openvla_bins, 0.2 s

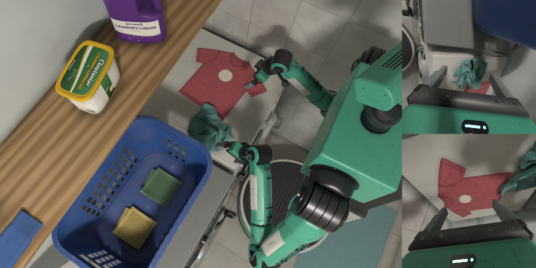R 234 -257 1415, -36 11 93, -55 78 -31, 110. L 111 82 1330, -49 4 87, -72 -58 -38, 104. Base. Camera 1403, -2 -36 -93

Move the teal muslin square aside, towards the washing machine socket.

122 133 126 124 133 139 255 128 133 127 128 128 128 232 128 128 128
